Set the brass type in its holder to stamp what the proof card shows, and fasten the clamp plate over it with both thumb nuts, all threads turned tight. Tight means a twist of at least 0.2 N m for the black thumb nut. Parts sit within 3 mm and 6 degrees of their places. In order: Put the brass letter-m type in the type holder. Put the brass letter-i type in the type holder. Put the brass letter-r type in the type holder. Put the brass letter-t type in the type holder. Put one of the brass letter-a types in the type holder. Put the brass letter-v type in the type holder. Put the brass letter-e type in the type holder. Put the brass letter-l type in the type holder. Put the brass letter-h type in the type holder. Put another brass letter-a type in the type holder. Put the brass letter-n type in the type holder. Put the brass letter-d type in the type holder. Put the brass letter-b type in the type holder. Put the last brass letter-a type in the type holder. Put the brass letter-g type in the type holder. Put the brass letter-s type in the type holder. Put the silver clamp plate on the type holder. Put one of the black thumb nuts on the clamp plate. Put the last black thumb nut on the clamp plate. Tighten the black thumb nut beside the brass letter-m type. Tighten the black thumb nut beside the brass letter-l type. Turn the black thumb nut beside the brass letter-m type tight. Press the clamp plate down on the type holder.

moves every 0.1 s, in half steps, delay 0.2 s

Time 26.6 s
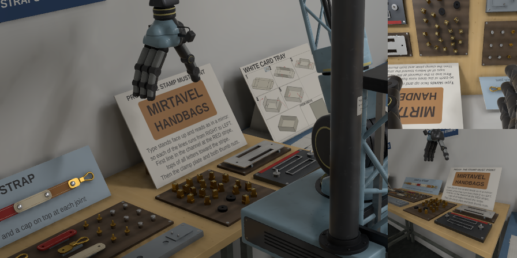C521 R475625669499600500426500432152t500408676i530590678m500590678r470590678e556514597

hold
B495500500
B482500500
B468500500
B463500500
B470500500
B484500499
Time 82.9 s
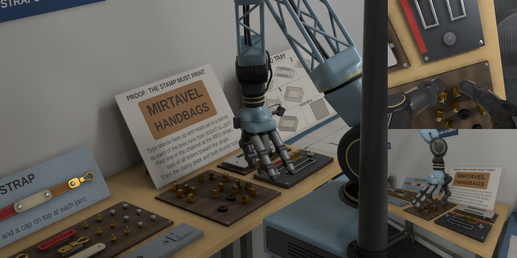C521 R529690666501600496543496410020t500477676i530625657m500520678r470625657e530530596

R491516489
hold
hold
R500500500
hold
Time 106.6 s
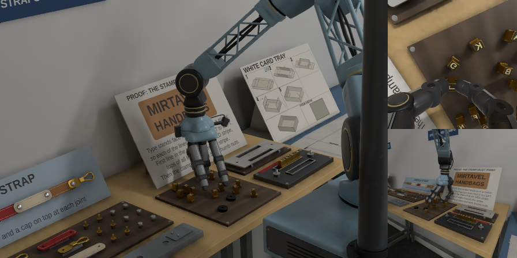C521 R491696680501600496535496406006t500483675i530612667m500513678r470613666e579557653

R522472504500532500500i500492505r500493504
R538490507500556500500i500493504r500493504
R555500510498582499500
R571502513498600499500
R583502517500608500500i500498501r500497501e521456458
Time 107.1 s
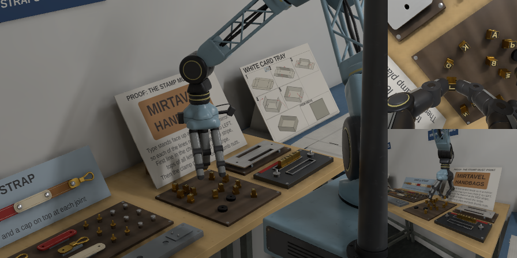C521 R497688681500600496505496400006t500483675i530600674m500513678r470602673e583549646

R589502516500610500500
R593500518500612500500r500497501
R593500518500612500500i500498500r500496501
R592502515500612500500
R592502515500612500500i500498501
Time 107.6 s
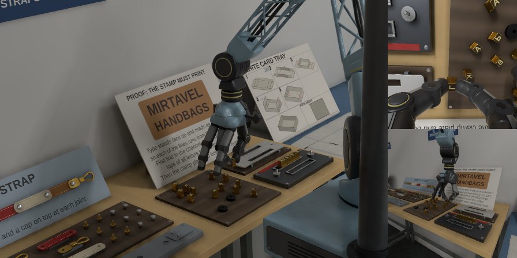C521 R520689685495600498417495444006t500483675i530598675m500513678r470597675e587537634

R589502516499612498500
R581502514499606498500
R567500514500596500500
R550500509500576500500
R532500505501550498500
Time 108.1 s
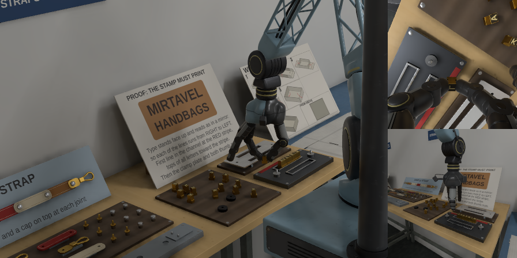C521 R543690690495600502409494541006t500483675i530596676m500513678r470594676e584531625

R516502503501526498500
hold
R502498501
hold
hold
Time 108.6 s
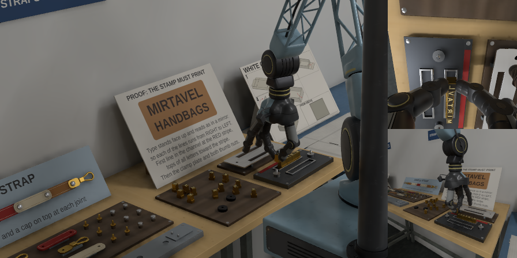C521 R549690691496600504428494569006t500483675i530595676m500513678r470594676e583530624

R498504499500502500500
R498508499500506500500
R499514498
R501518498500504500500
R500522500
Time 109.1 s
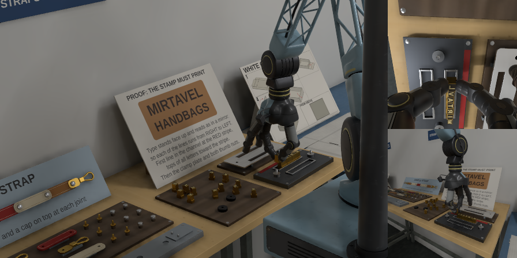C521 R549691691496600504429494570006t500483675i530595676m500513678r470594676e582530624

R499522502
R500516500
R500510500
R502506501
hold
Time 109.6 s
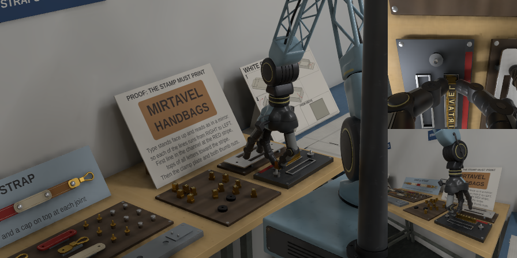C521 R549696691496600504430494571006t500483675i530595676m500513678r470594676e581533628

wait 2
Rt500508497m500487495
Rt500503499m500496498
Rt500499500m500501500
hold
Rt500499500
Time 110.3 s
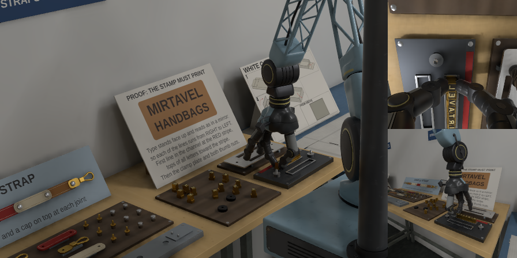C521 R549697691496600504430494571008t500483676i530595676m500514678r470594676e581533628

Rt500499500m500501500
Rt500497500i500502499m500503500r500502499
Rt500494500i500511494m500506500r500511495
Rt500495500i500517490r500520489
Rt500498500i500516490m500503500
Ri500516489r500515490
R500490500i500513490r500511492e507496496
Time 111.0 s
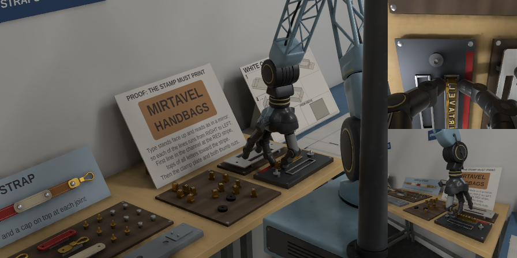C521 R549697691496600504430494571020t500477676i530608669m500520678r470608669e581533628

R498478499i500509493r500509493e510490486
R497466497i500505496r500506495
R488462492498498499500
R468472480i500501499
R446490465500496500500
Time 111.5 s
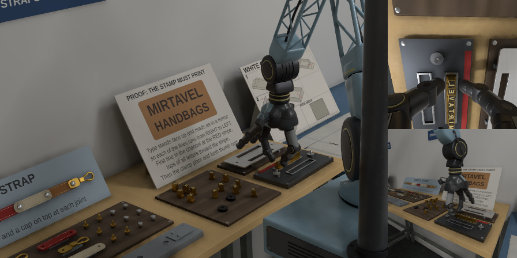C521 R549693691496600504430494571021t500477676i530624658m500521678r470623659e582531625

R418500446500494500500
R397500432500492500500i500502498
R381500422500492500500
R375500416500494500500
R371498415500494500500
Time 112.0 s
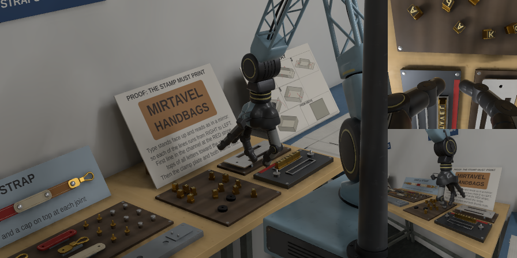C521 R529689677496600504426494568021t500477676i530623659m500521678r470624657e570527618

R373498416500492500500
R381500422499492502500
R392502430499492502500e448508484
R414506445
R439512459499496502500
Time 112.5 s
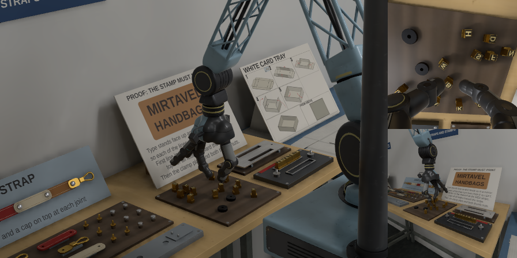C521 R496689655496600504422494563021t500477676i530623659m500521678r470624657e552527610

R466518475
R486518490
R496510499
hold
hold
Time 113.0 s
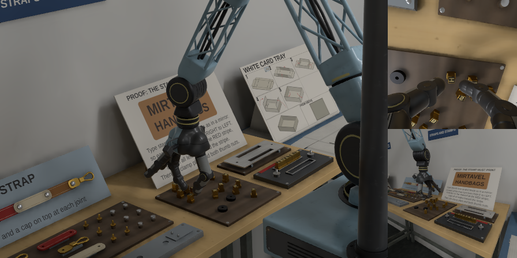C521 R484693648495600504421494561021t500477676i530623659m500521678r470624657e545530610

Rt500501500i500502498m500498500
Rt500502500m500497499
Rt500505498i500499500m500491497r500496503
Rt500500501i500502498m500499500r500501500
R500502500t500503499i500502498m500496499r500499501
R500506500500498500500t500500501i500505496m500504502r500503498
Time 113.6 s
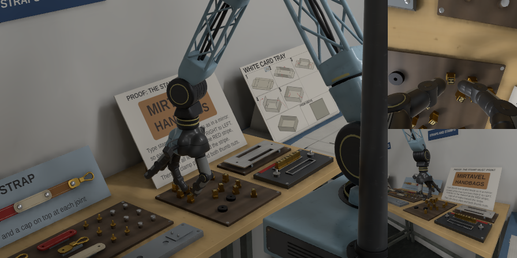C521 R484693648495600503421494561013t500479675i530620661m500515677r470622659e545530610

R500510500m500503501
R502516501i500505496
R502522501i500502498
R500520500
R500512500500498500500i500501499
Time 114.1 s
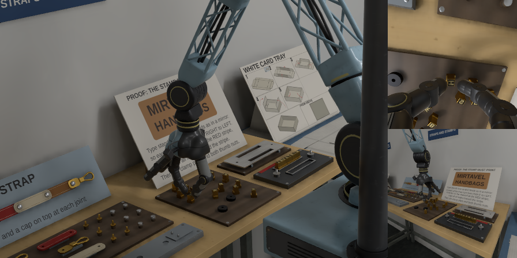C521 R484696648495600503420494560016t500479676i530624657m500518678r470625657e543532612

R501506498i500503497
Ri500503497
hold
hold
Rt500502500i500502498m500499500
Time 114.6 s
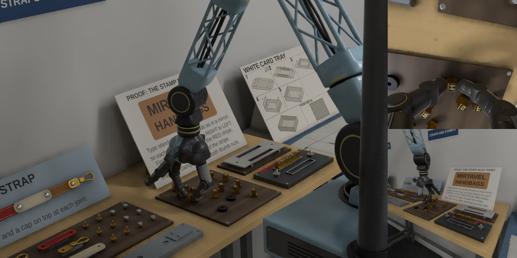C521 R484698648495600503420494559016t500479676i530622659m500518678r470625657e542533613

Rt500505500m500495500
Rt500505500
Rt500505500i500503497m500495500
Rt500502499m500497499
Rt500506497i500501499m500490496r500497503
Rt500510495i500497502m500484492r500493506
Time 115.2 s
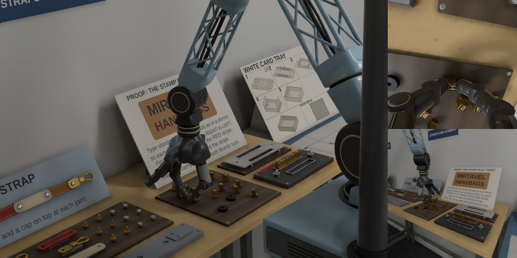C521 R484698648495600503420494559009t500483676i530621660m500515679r470625657e542533613

Rt500511495i500493505m500483492r500491507
R500498500t500511496i500493505m500483493r500492506
R500488500i500496503r500492506
R500478500r500492505
R502462501500502500500i500501499r500492505
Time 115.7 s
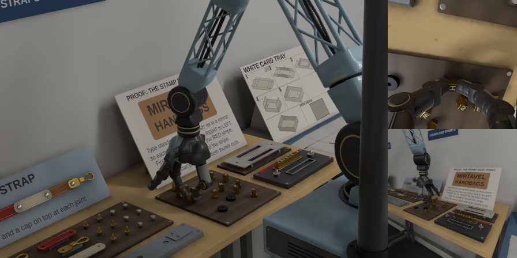C521 R484698648495600503420494559006t500484675i530608670m500514678r470615665e543532613

R503454503500504500500r500492505
R514462508500516500500r500492505
R526478516500534500500i500503498r500492505
R548494529498558499500
R568500539498580499500
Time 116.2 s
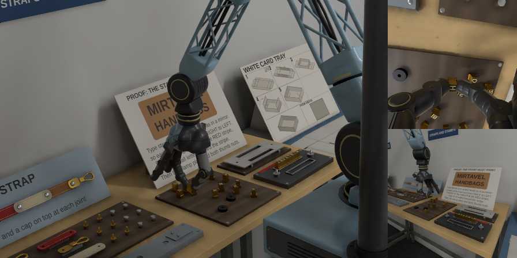C521 R486689649495600504425494566006t500484676i530604673m500514678r470603673e548527607

R587500549501596498500
R600500557501604498500
R607502561501606498500
R610502564502606499500
R610502564502606499500e509502513
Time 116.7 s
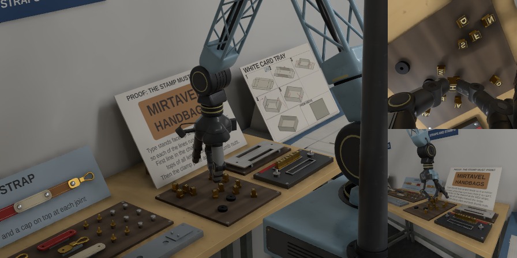C521 R507689661499600505497495600006t500484676i530605672m500514678r470599675e550525605

R610502564501606498500
R612502565501606498500
R611502563501606498500
R608500564502606499500
R610502564501606498500
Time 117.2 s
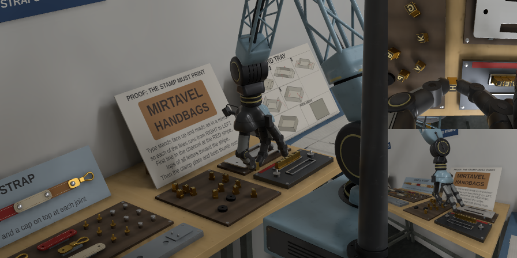C521 R537689678504600503582495557006t500484676i530605672m500514678r470599675e551528611

R606504563501606498500
R601502560501604498500
R587502551501594498500
R571502540501578498500
R546500526502556499500e499518523
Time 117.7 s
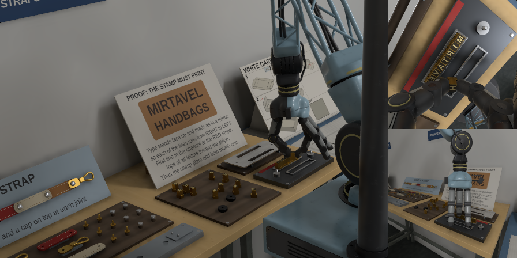C521 R565690695504600498593495463006t500484676i530605672m500514678r470599675e550535622

R528500517502534499500e502510513
R512500508501514498500
hold
R500498500501500498500
R501498498
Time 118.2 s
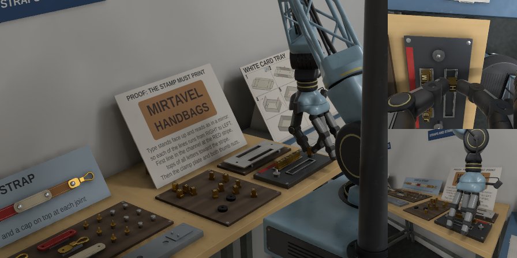C521 R574690700503600497573495432006t500484676i530605672m500514678r470599675e550538626

hold
hold
R500506500
R500512500
R498522501499500502500
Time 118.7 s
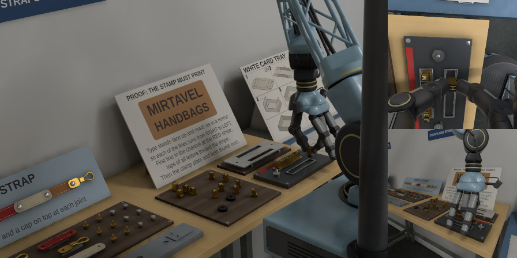C521 R574690700504600497573495432006t500484676i530605672m500514678r470599675e549538626

R498528499
R500526500
R500518500
R501508502
R503504503
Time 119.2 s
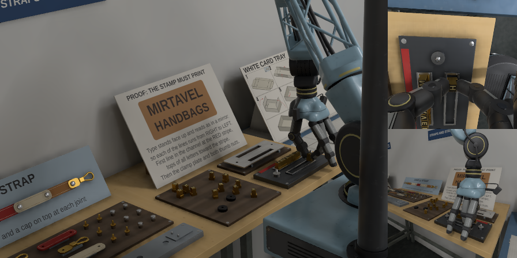C521 R574696700504600496573495432006t500484676i530605672m500514678r470599675e549541629

R503502503
hold
hold
Rt500508497i500502499m500487495
Rt500503499i500501500m500495498
Rt500499500m500501500
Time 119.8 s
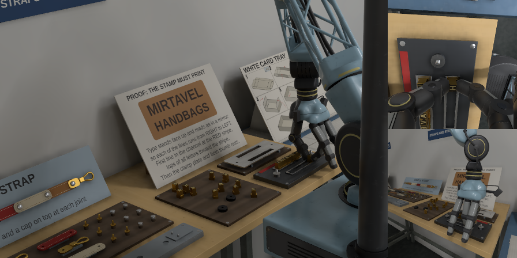C521 R574697701503600496573495432007t500484676i530606672m500514678r470599675e549541630

hold
Rt500499500m500501500
Rm500501500
Rt500497500i500502499m500503500r500502499
Rt500494499i500508495m500506500r500510494
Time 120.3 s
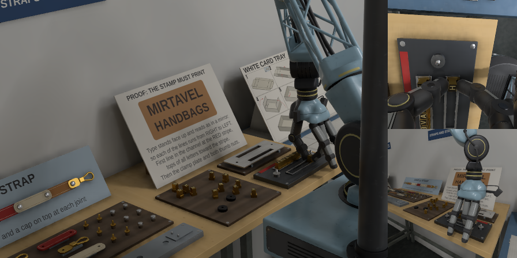C521 R575697701503600497573495432011t500482676i530605672m500516678r470599675e549541630

Ri500512491m500505500r500515491
Rt500497500i500509493m500502500r500519487
R500498500
R500490500i500513489r500509492
R501480498r500506495
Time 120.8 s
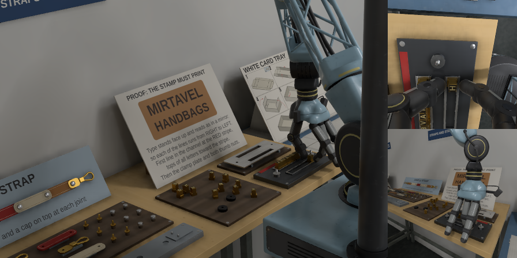C521 R575697701503600497573495432021t500477675i530612668m500521678r470616664e549541630

R499468498i500510492r500505496
R491462495500496500500i500507494
R475472486500488500500
R457486475500478500500i500503497
R434496461500468500500
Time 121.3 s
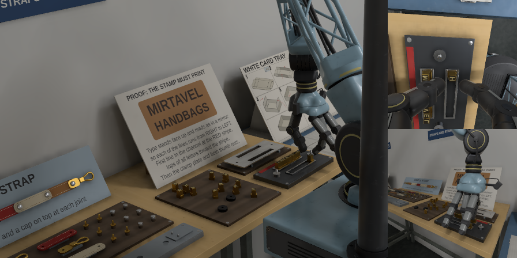C521 R572690699503600497575495434021t500477676i530622659m500521678r470625657e549537624

R413500449500460500500i500503497
R394500437500454500500
R383500429500450500500
R380498428500450500500
R380500428500450500500e478482449
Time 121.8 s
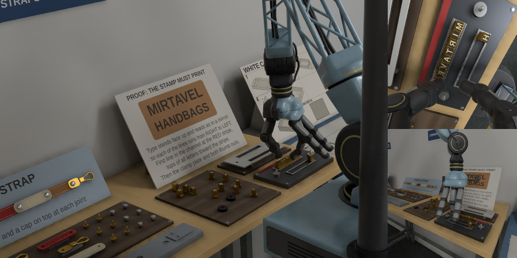C521 R551689687504600499593496463021t500477676i530622659m500521678r470625657e545532615

R390500434500452500500
R407502443498456501500
R428508455498464501500
R449514470499474502500
R472516483500486500500
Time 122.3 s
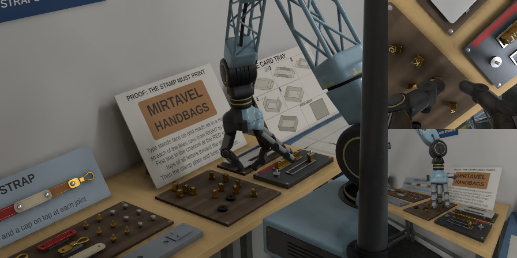C521 R521690669505600501600495508021t500477676i530622659m500521678r470625657e538529601

R488516492
R496510499499498502500
hold
hold
hold
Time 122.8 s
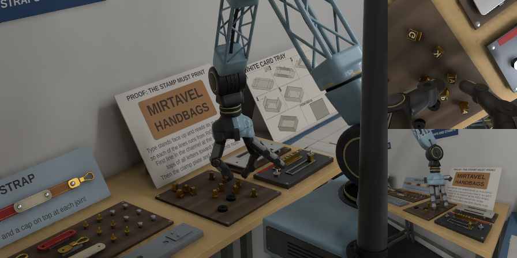C521 R517693667504600501599495515021t500477676i530622659m500521678r470625657e536530602

R500504500500502500500
R502510501
R500518500
R500522500
R500518500500502500500
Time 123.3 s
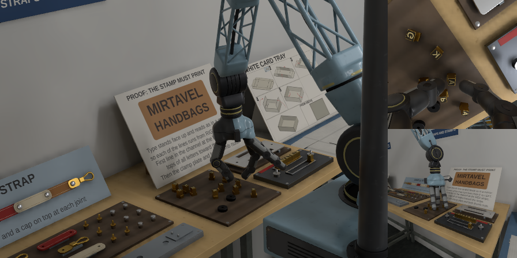C521 R517695666504600501599495515021t500477676i530622659m500521678r470625657e535531603

R500512500
R500506500500500500500
hold
hold
Rt500502500i500502498m500499500
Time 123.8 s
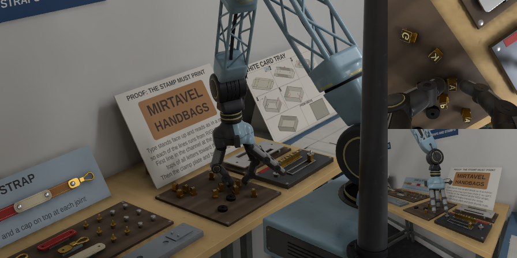C521 R517698667505600501599495514020t500477676i530622659m500521678r470625657e533532605

Rt500505500m500496500
hold
Rt500505500i500503497m500496500
Rt500505500m500496500
Rt500505500m500496500
Rt500501500m500499500
Rt500504498i500503498m500493497r500499501
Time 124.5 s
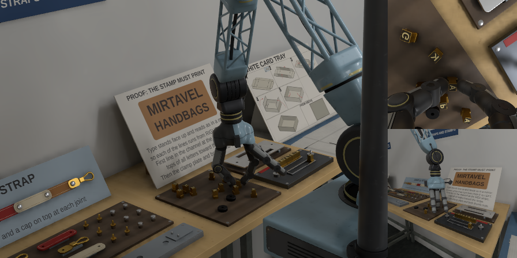C521 R517698667505600501599495514009t500483676i530621661m500516678r470625657e533532605

Rt500508496i500499501m500487494r500495504
Rt500511495i500494505m500483492r500491508
R500498500i500492506m500484493
R500488500i500491507m500484493r500492506
R500476500i500493505r500492506
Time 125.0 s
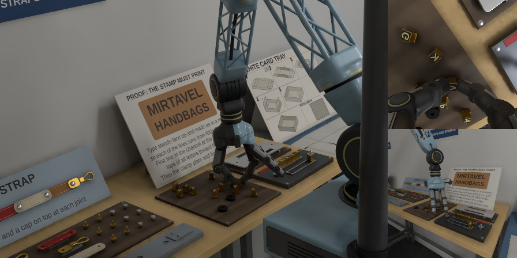C521 R517698667505600501599495514007t500485675i530616664m500514677r470617663e533532605

R502462501i500493505r500492505
R503454503500494500500i500496503r500493505
R516464509500478500500i500497502r500495503
R530482517500460500500i500499500r500496502
R546496526498440499500r500499500
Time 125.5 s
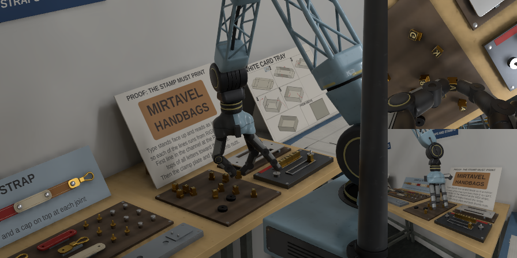C521 R519689667504600502598495521007t500485675i530608670m500514677r470607671e538528600

R557500532500426500500i500498501r500497501
R563500534500424500500i500494503r500495502
R563500534500428500500r500494503
R562502536500432500500i500495502r500494503
R564502536500434500500i500495502r500495502
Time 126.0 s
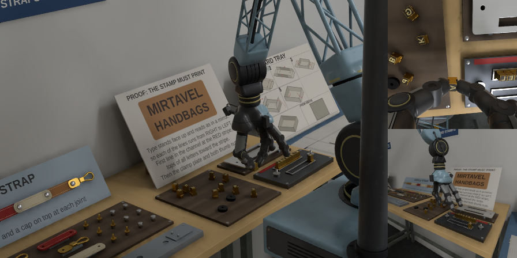C521 R533689676503600504566495575007t500485675i530602673m500514677r470600674e552526608

R563502534500434500500i500495502
R561502533500434500500
R562500536500434500500
R562500536500436500500e573506528
R560500535500436500500
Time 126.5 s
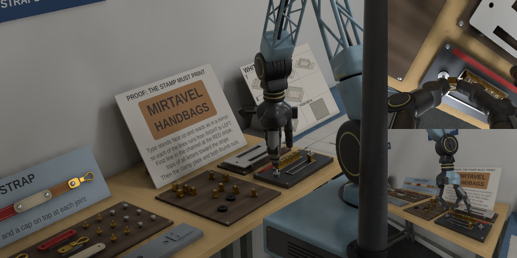C521 R550689685501600505510495599007t500485675i530596675m500514677r470595676e568527616

R559502532500434500500
R557502532499432502500
R557502532499430502500
R554502529500432500500
R539500522502448501500
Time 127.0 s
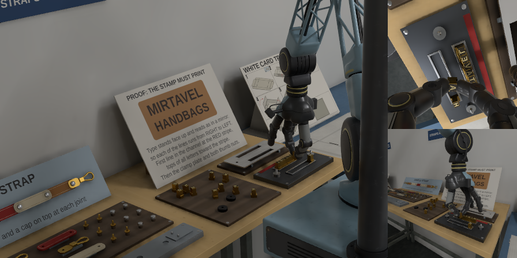C521 R564690693497600505456495590007t500485675i530596676m500514677r470595676e584528622

R525500514500466500500
R513500506500484500500
hold
hold
hold
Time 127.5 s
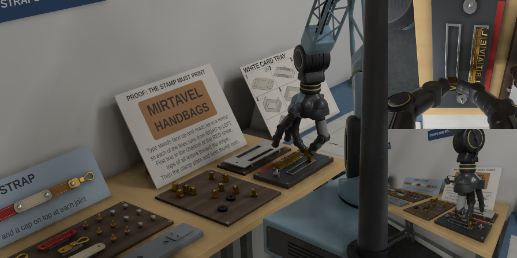C521 R572690698496600504428494569007t500485675i530596676m500514677r470595676e596531625

R500506500
R500512500
R499522498
R501528498
R500524500
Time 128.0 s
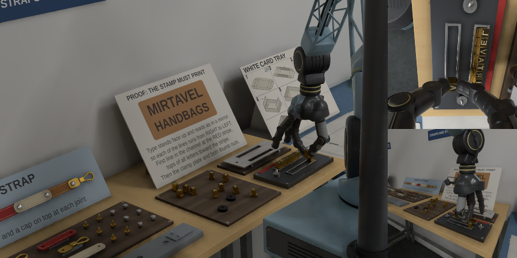C521 R572692698496600504428494569007t500485675i530596676m500514677r470595676e595532627

R500516500
R502508501
R503504503
R503502503
hold
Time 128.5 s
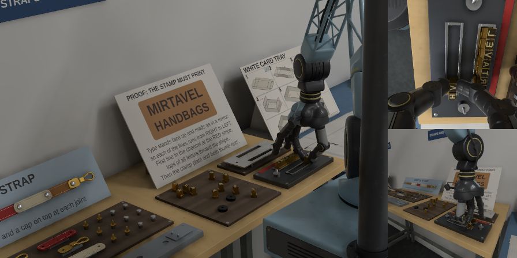C521 R572697698496600504428494569007t500485675i530596676m500514677r470595676e595534630

hold
Rt500508497i500499501m500488495
Rt500503499i500499500m500496499
Rt500499500i500500499m500501500
Ri500501500
Rt500499500i500501500
